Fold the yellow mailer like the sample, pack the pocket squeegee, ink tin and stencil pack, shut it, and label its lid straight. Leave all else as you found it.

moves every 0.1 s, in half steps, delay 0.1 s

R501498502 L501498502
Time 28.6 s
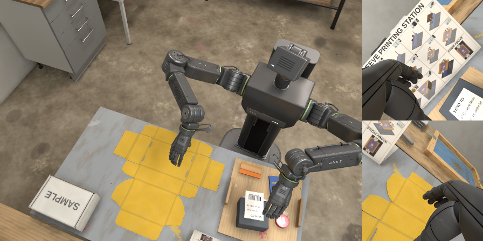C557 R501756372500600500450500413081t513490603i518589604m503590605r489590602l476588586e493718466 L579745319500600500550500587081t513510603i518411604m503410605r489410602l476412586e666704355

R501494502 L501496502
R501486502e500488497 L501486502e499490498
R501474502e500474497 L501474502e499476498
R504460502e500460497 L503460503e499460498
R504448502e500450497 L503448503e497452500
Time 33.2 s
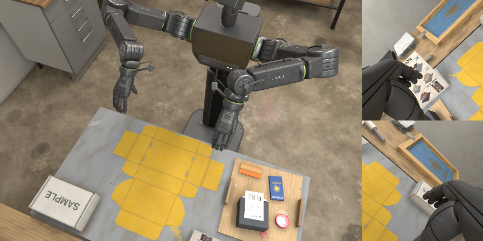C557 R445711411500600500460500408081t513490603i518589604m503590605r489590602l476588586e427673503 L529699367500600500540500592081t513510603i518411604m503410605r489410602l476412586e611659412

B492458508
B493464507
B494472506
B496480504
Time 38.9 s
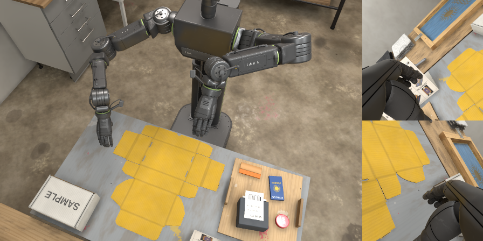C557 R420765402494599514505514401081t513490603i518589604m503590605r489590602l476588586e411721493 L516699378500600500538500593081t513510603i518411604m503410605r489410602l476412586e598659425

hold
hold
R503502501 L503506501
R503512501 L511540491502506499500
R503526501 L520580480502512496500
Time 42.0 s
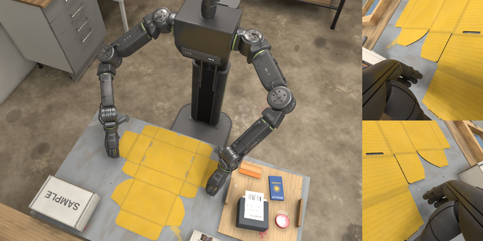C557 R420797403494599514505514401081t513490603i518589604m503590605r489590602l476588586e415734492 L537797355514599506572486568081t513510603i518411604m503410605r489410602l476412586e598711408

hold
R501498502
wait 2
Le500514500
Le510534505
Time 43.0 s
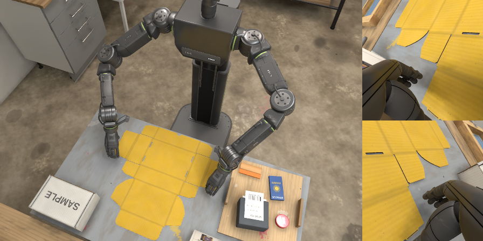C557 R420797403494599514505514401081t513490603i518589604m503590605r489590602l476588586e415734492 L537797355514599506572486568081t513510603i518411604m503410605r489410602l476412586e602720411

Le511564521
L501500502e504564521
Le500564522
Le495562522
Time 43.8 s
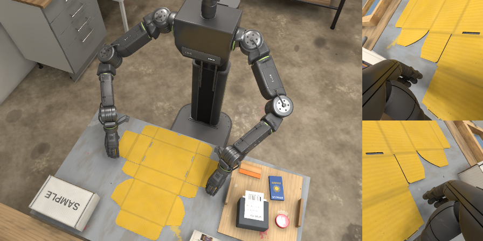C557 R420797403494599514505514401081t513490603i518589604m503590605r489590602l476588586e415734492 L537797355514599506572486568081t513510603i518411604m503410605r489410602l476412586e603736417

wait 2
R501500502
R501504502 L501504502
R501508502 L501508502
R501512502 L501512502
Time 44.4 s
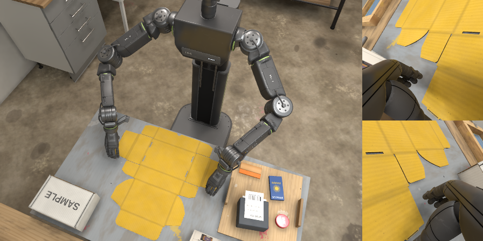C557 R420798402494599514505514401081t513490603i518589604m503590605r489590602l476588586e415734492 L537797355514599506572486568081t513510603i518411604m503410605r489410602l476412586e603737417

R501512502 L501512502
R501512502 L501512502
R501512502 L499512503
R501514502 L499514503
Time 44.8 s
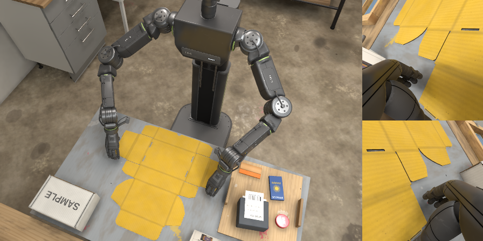C557 R420800402494599514505514401081t513490603i518589604m503590605r489590602l476588586e416735492 L537799355514599506572486568081t513510603i518411604m503410605r489410602l476412586e603737417

R501514502 L499514503
R501512502 L501512502
R501514502 L501512502
R501498502 L501498502
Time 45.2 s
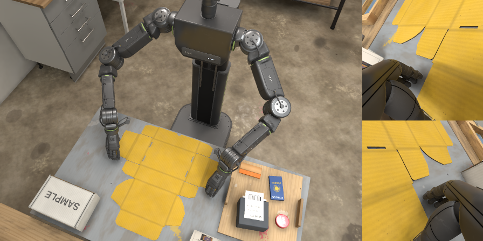C557 R420802402494599513505513401081t513490603i518589604m503589605r489590602l476588586e416736492 L537801355513599505572487568081t513510603i518411604m503410605r489410602l476412586e602739417

hold
R500498500
hold
hold
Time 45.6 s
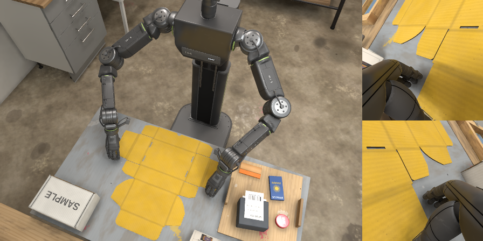C557 R420801402494599513505513401081t513490603i518589604m504589605r489590602l476588586e416736492 L537801355513599505572486568081t513510603i518411604m503411605r489410602l476412586e602739417

Rm500502500
R501500504 L501500502
R503502508 L503502508
R504504514502500499500 L506504513
R506504517 L506506517
R508506523m500499501 L508508523
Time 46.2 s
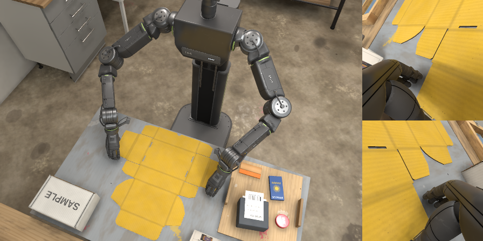C557 R420801403494599513505514401081t513490603i518589604m503592605r489590602l476588586e416736493 L537801356514599505572487568081t513510603i518411604m503408605r489410602l476412586e603739418

R516506540m501497501 L515508538502502499500m501503501
R524506558m501495502 L523506557
R528506572m502493502 L529506570m502507502
R531504577m502492502 L533506576m502508503
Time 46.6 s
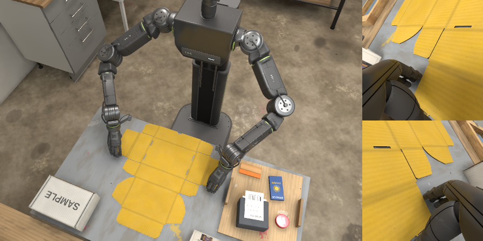C557 R423802410494599512505513401081t513490603i518589604m502595604r489590602l476588586e413736500 L539802362513599504573487567081t513510603i518411604m502405604r489410602l476412586e610738421

R531504577m502491502 L533506576m502509503
R530504576m501491502 L533506576
R527504571m501492502 L530506571m501509502
R525504565m501492502 L527506566m501509502
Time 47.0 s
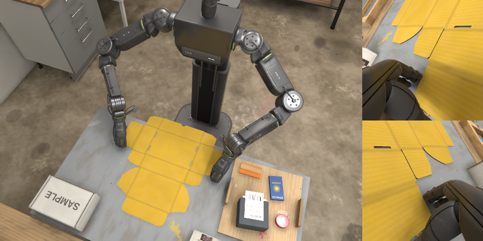C557 R428802422494599512505513401081t513490603i518590604m503591605r489590602l476588586e410734510 L544801374513599504573488567081t513510603i518410604m503407605r489410602l476412586e620737426

R522506555 L522506555m501510502
R517506544 L517506544
R511506528 L512508530
L508508516m501507501
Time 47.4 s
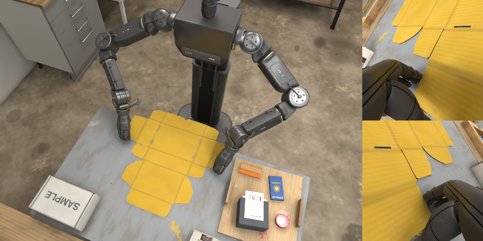C557 R431801430494599512505513401081t513490603i518590604m504589606r489590602l476588586e409733516 L548801383513599504573488567081t513511603i518410604m503411606r489410602l476412586e624736429

Rm501494501
Li500501500
Ri500499501
Rm501495501
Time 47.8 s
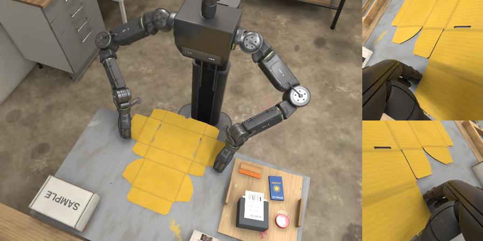C557 R431801431494599512505513401081t513489603i518589604m503588605r489590602l476588586e409733516 L548801383513599504573488567081t513511603i518411604m503412605r489410602l476412586e625736429

Rm501496501 Lm501505501
hold
R502498503503500498500 L502500503t500497501i500508501m501506500r500503500l500502501
R498468494505504492500m501497501 L500476500t500495501i500509501m500506500r500505500l500503502
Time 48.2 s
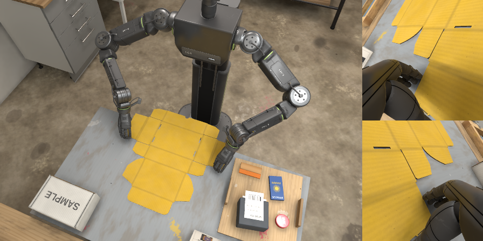C557 R432801431494599513505513401081t513489603i517588605m504588606r489590602l476588586e408733516 L548801384513599505573487567081t513510603i518413604m504412605r489411602l476413586e625736429

R494442483507508486500 L493452500500500500500i500509501r500505500
R491438475508514476500i500502499m499502499e494476480 L478442514495498508500t500495500i500507500m499505500r500505500
R491456475509518470500m499504499e496482476 L464454536491498515500t500494500i500506500m500505500r500505500l500503502
R494474476510522465500 L454474554487498520500t500494500i500506500m500505500r500505500l500504502e508502509
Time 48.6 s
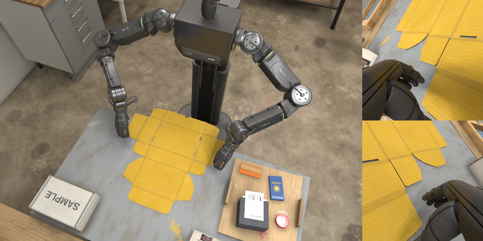C557 R431793427507598517500517401081t513489603i517586605m504587606r489590602l476588586e408730514 L545794385510599503573491568069t513503604i517424605m503420605r490418602l476416588e626734429

R494484476509524463500 L449488562486498523500t500494500i500506500m500505500r500505500
R494490476508524461500 L448498567486498526500t500494500i500506500m500505500r500505500l500503501
R495494477508524461500 L447500568486498526500t500494500i500506500m500505500r500505500l501503501
R495496477509522463500 L447500568486498526500t500494500i500506500m500505500r500505500
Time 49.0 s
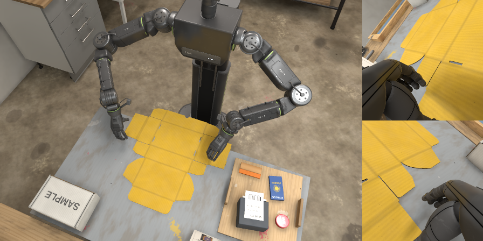C557 R430791423532593520491524403081t513489603i517586605m503589605r489590602l476588586e408730510 L536793396496600494572507569055t513496604i517431605m503426605r490424602l477420590e627737432

R496496479509522463500 L447500568486498526500t500495500i500505500m500505500r500505500l500505502
R495496477509524463500 L447502568486498526500t500495500i500505500m500505500r500505500l500510502
R495496477509524463500 L448502567484496527500t500495500i500505500m500505500r500505500
R495496477509524463500 L448502570484496527500t500495500i500504500m500505500r500505500
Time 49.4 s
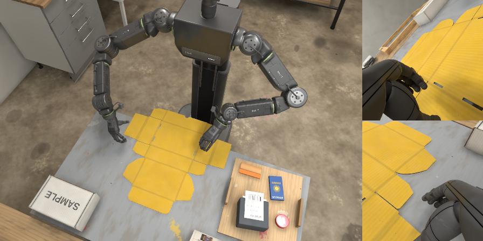C557 R430790419554582519484532407081t513489603i517586605m503589605r489590602l476588586e410733506 L526793407481597486569524569043t513490604i517438605m503432605r490430602l477430592e625746437

R496498479509522463500 L447500568484498527500t500496500i500504500m500505500r500505500l500504500
R496498479509522463500 L448502567485498524500t500496500i500504500m500505500r500505500l500504500
R497498481509522463500 L448502567485498524500t500496500i500504500m500505500r500505500e471562547
R497498481509524463500 L448502567485498524500t500496500i500504500m500505500r500505500l500504500e469562551
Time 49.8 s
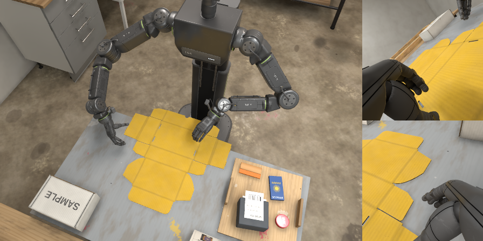C557 R430789415573566515480542411081t513489603i517586605m503589605r489590602l476588586e412736502 L516793418467592476563540567032t513485604i517442605m503438605r490436602l477434592e621757445

R497498481509524463500 L447502568484498527500t500496500i500504500m500505500r500505500l500504500e466562558
R497498478509524463500 L447502568484498527500t500496500i500504500m500505500r500505500
R499498479509524463500 L448504567484496527500t500496500i500504500m500505500r500505500l500504500
R499498479509524463500 L448502567485496524500t500496500i500504500m500505500r500505500l500504500
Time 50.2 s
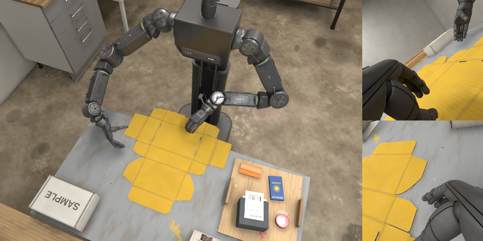C557 R429789411586550508479550416081t513489603i517586605m503589605r489590602l476588586e414739499 L508793427456584469556553564023t513481604i517447605m503444605r490441602l477438592e617765452

R500498481509522463500 L450506566485498524500t500496500i500504500m500505500r500505500l500504500
R499498479509522463500 L460516552487498520500t500496500i500504500m500505500r500505500l500505500
R500498481509522463500 L470526539491500515500t500496500i500504500m500505500r500505500l500505500e474522541
R500498478509524463500 L485536521t500496500i500505500m500505500r500505500l500506500e484512523
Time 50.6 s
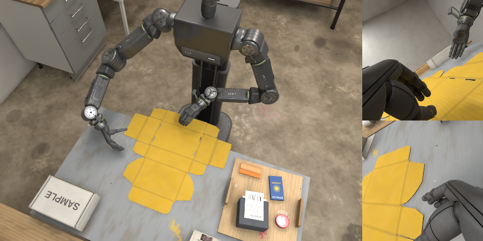C557 R429788407596527497481560423081t513489603i517586605m503589605r489590602l476588586e419743494 L499795438445574461546565560012t513476604i517452605m503450605r490448602l477445592e609774467

R501498480510524465500 L495538510t500495500i500505500m500505500r500505500l500506500e490506511
R501498480510524465500 L501532504t500495500i500505500m500505500r500505500l500506500e494504506
R501498480509522463500 L501522502t499495500m500505500r500505500l500506500e497502502
R500498481509522463500 L501516502t499495500r500505500l500506500e497502502
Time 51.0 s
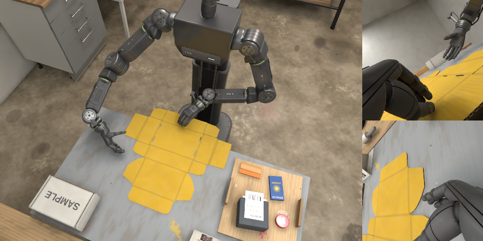C557 R429787403599506484485569429081t513489603i517586605m503589605r489590602l476588586e422745490 L498801439444573461546567559000t513470604i517457606m503456606r490454602l476452592e608775468

R501498480511524462500 L503516501t500496500e498502501
R502498482511524462500 L503516501t500496501e498502501
R502498482509524463500 L503514501t500499500i500502500e497502499
R504498481509522463500 L502514499t501487495i499509497m500504498
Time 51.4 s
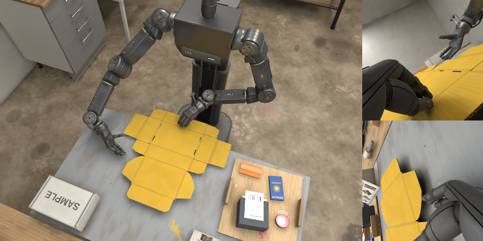C557 R429786399594485471492576435081t513489603i517586605m503589605r489590602l476588586e426748488 L498804439444573461546566559000t513465605i518456606m503458606r490458602l476456592e608775469

R502498482509522466500 L502514499t501483492i499512495m500505497
R504498488506514477500 Lt503476487i499515493m501507496
R503498493504508488500
Lt505475486i499516492m501507496
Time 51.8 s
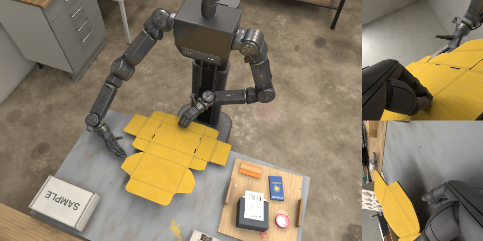C557 R429786396588473461498579439081t513489603i517586605m503589605r489590602l476588586e428750487 L498805439444573461546567559000t512462603i517458605m504459605r490458602l476456592e608776469

R501498502 Lt505473483i499519490m500508495
Lt505472483i499520490
Lt505472482i498520489
Lt506471481i498521489m499509495r501505498
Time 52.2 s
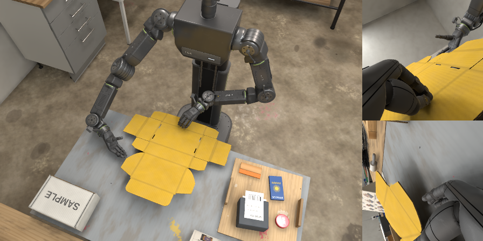C557 R429786396587472461498579439081t513489603i517586605m503589605r489590602l476588586e428750487 L498805439444573461546567559000t512460602i518458605m505459604r490458602l476456592e608776469

Lt505474484i498518491m499508496r501504498
R504496502 Lt503483490i498512495m498505498r500503498
Lt501491495i500508497m498503499r500501499
Lt501501499i500503499m500500501r499499501
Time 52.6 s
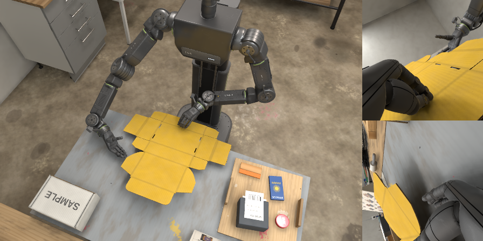C557 R429785396588472461498579439081t513489603i517586605m503589605r489590602l476588586e428750487 L498805439444573461546566559000t511459602i519459605m502459605r490460601l476456592e608776469

Lt500505501i499500500m501499501r500498501
Lt500503500i499500500
Lm500499500
hold
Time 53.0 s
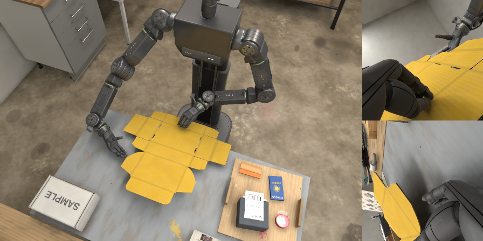C557 R429785396588472461498579439081t513489603i517586605m503589605r489590602l476588586e428750487 L498805439444573461546566559000t512463602i519458606m503459605r490458602l476456592e608776469

L501502502
L501504502
L501506502
hold
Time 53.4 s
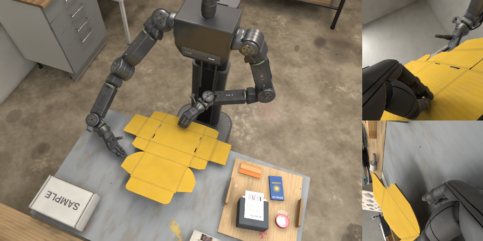C557 R429785396588472461498579439081t513489603i517586605m503589605r489590602l476588586e428750487 L498806439444573461546566559000t511463602i519458606m503458605r490458602l476456592e608776469

R523496492 Lm501501500
R556494480
R577490471 Lt500499500
R580486472
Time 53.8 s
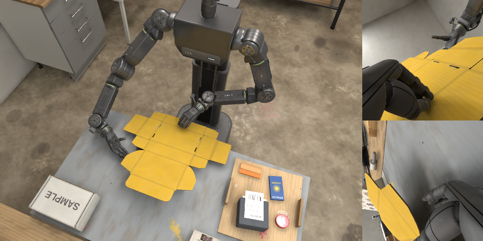C557 R436785393588472461498579439081t513489603i517586605m503589605r489590602l476588586e428752489 L498806439444573461546566559000t511464602i519458606m503458605r490458602l476456592e608776469

R561488480e502506503
R536492489
L499488496499496503500
L496468491502490506500
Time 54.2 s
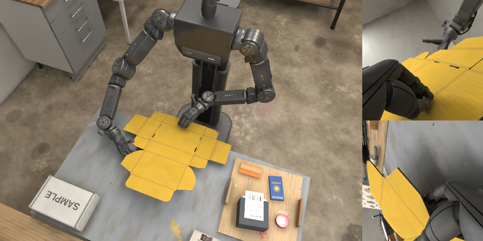C557 R443784390588472461498579439081t513489603i517586605m503589605r489590602l476588586e428753490 L498806439444573461545567559000t511463602i519458606m503459605r490458602l476456592e607776469

L489454472501488509500i499502500
L480452451501488509500
Ri501505499 L471464426502492506500e465504461
Ri501505498 L463480407e458502446
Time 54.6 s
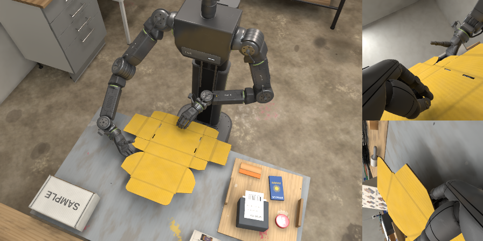C557 R443783390588472461498579439081t513489603i517587605m503589605r489590602l476588586e428753490 L495799432444571458538568563000t511463602i519458605m503458605r490458602l476456592e604777467

Ri501504498 L469500415e462500453
Ri500502499 L479520447e472502475
L492534477e484504494
L499540496e489504505
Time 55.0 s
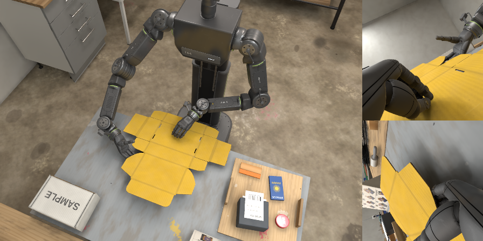C557 R443784390588472461498579439081t513489603i518592603m503589605r489590602l476588586e428753490 L490801420444571458538568563000t511463602i519458605m503458605r490458602l476456592e599777462

Ri500499501 L503534501i500504499m500504500r500499500l500504500e492504505
Ri501497501
Lt501496499i499506498m500506498
Ri501496502
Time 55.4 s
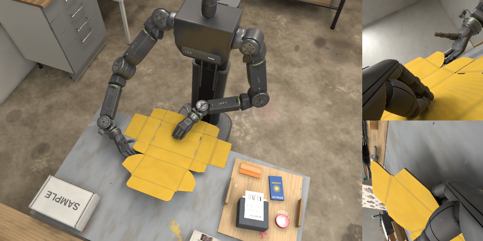C557 R443783391588472461498579439081t513490603i518592603m503592605r489590602l476588586e428752490 L490803421443570457537569562000t511463602i519459605m503456607r490457602l476459592e598777462

Ri500496502m501497501
Ri500495502 L501518497
Ri500495502m501497501 Lt503496500i498505498
Ri500495501m501497500
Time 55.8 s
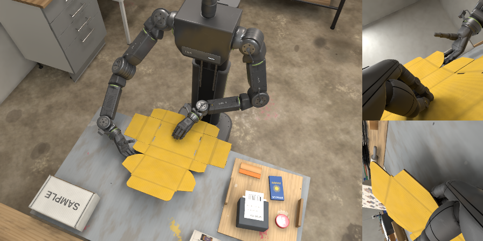C557 R443783390588472461498579439081t513490603i518590604m503590605r489590602l476588586e428752490 L490803421443570457537569562000t511462602i519459605m503456606r490457602l476460592e598777462

hold
R502500506492498503500i500496501
R503504519478492507500i500496501
R505504530467488512500i500494502
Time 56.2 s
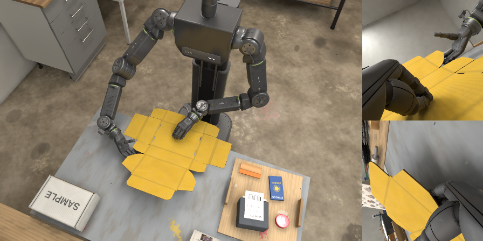C557 R443783391588472462498578437081t513490603i518589604m504589605r489590602l476588586e428753490 L490803421443570457537569562000t510461603i518459605m503456606r490457602l476460592e598777462

R509504532462488515500i500493502
R512500533460490516500i499491502m499499500
R514496529460490519500i499490502m499500500
R516492528462490522500i499490502m499501500
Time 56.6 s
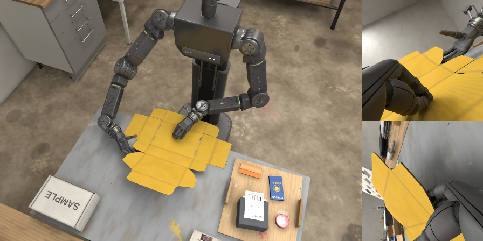C557 R445784397593474475495559420081t513489603i518586604m504588605r489590602l476588586e430757493 L490803421443570457537569562000t510461603i518459605m503456606r490457602l476460592e598777462

R517490527466488525500i499490502m500502500
R517488527471484529500i499490503
R515488526478478531500i499490502
R515488526483476533500i499492502
